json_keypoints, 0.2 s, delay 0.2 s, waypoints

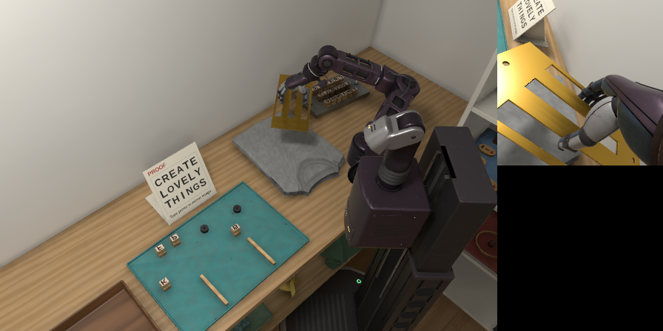R 257 -491 199, 0 5 -100, 99 -11 0, 63, tips 13 0 105, 18 76 106, 3 76 105, -11 76 102, -23 74 92. Base. Camera 384 696 1246, 1 -65 -76, -100 -3 1
{"arm": {"points": [256.9, -497.2, 319.1, 215.9, -486.2, 199.4, 298.8, -495.3, 199.2], "thumb": [12.8, 0.1, 104.8], "index": [17.6, 76.1, 105.9], "middle": [3.2, 76.2, 105.3], "ring": [-10.8, 75.9, 101.8], "little": [-23.0, 73.7, 92.0]}, "base": [0.0, 0.0, 0.000]}

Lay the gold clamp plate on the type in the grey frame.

{"arm": {"points": [177.7, -572.5, 282.5, 149.2, -551.7, 162.8, 211.2, -581.1, 162.6], "thumb": [13.0, 11.3, 104.9], "index": [17.6, 70.8, 105.5], "middle": [3.4, 74.2, 105.5], "ring": [-10.6, 73.5, 101.8], "little": [-22.9, 73.6, 92.0]}}
